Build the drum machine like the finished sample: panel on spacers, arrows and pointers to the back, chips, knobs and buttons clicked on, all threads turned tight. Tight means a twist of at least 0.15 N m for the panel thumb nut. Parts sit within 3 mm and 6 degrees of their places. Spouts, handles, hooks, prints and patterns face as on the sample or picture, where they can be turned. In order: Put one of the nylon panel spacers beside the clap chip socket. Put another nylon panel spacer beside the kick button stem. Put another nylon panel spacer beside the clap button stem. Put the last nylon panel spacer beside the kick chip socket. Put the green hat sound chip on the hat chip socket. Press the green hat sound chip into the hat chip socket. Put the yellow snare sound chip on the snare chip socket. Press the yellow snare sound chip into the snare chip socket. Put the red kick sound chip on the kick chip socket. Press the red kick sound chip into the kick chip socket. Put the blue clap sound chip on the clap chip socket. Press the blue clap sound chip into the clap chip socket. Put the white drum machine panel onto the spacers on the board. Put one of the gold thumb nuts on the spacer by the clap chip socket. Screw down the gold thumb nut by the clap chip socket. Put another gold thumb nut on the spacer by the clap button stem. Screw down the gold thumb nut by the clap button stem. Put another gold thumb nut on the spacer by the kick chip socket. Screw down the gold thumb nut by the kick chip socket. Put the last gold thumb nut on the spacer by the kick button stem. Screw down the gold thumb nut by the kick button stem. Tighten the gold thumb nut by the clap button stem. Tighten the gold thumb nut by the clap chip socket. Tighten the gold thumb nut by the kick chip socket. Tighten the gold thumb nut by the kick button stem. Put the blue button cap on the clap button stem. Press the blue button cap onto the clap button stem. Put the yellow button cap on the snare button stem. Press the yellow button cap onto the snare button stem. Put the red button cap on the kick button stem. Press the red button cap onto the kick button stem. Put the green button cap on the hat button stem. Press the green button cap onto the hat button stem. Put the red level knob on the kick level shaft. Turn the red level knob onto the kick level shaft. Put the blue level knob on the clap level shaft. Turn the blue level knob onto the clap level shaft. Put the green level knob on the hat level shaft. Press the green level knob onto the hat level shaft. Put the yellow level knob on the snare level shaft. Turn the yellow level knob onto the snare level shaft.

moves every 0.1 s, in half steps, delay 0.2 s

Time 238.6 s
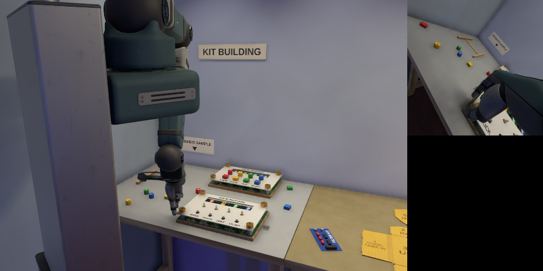C515 R478626489500600500513500599015t516526625i515567625m506543574e483493497

R556502535t498499500
R526498553
R507498532
hold
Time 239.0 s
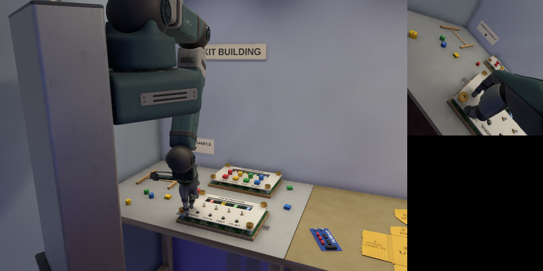C515 R489626494500600500526500597014t516526625i515568625m506543574e493491495

hold
hold
hold
R454500509500484500500
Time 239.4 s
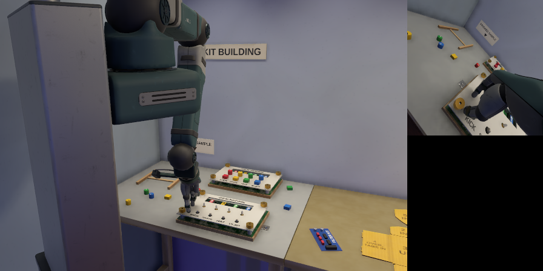C515 R489626495500600500526500597014t516526625i515567625m506543574e493490495

R417500510500472500500
R428500477500478500500
R465502439499494502500t520501503
R524510441499516502500t526498503
